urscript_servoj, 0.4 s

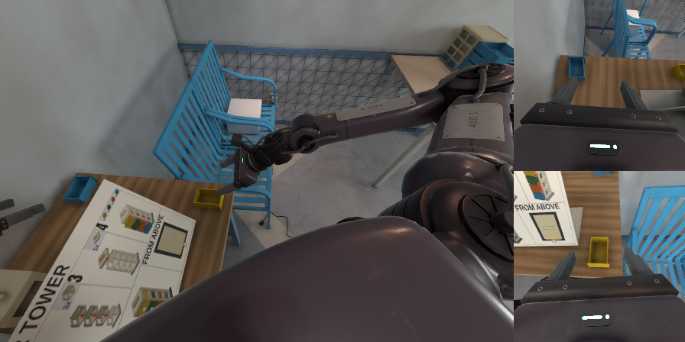R joints 93 69 -120 125 -17 -2 -108, 444 -88 149, 34 69 -64, 89 -45 0, 88. L joints 111 87 -125 96 -29 21 -108, 567 397 200, 62 -46 -64, -59 -81 1, 78. Torso joints 751. Base. Camera 117 -32 650, 49 -27 -83, -47 -88 0
servoj([1.6210, 1.2008, -2.0983, 2.1823, -0.2999, -0.0266, -1.8776]) # right
rq_move(50) # right
servoj([1.9448, 1.5167, -2.1811, 1.6763, -0.5115, 0.3668, -1.8905]) # left
rq_move(73) # left
set_torso([0.751])
set_base([0.000, 0.000, 0.0000])

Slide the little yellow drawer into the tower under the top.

servoj([1.4442, 1.1856, -2.1560, 2.1653, -0.1060, -0.1598, -1.9721]) # right
servoj([1.6962, 1.2421, -2.2109, 1.4191, -0.1814, 0.3257, -1.6967]) # left
set_base([0.000, 0.000, -0.0006])
